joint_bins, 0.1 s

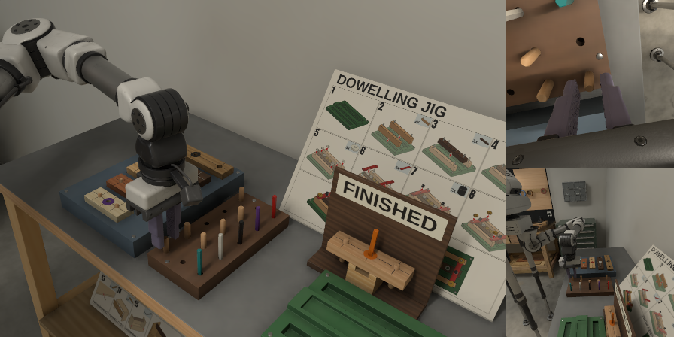R joints -25 103 81 130 74 89 -10, 504 -239 34, -1 1 -100, -99 11 1, 23. Torso joints 580. Base. Camera 44 -669 571, 73 43 -54, 53 -84 5

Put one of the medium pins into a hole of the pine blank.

128 128 128 129 129 128 127 0 128 128 128 128
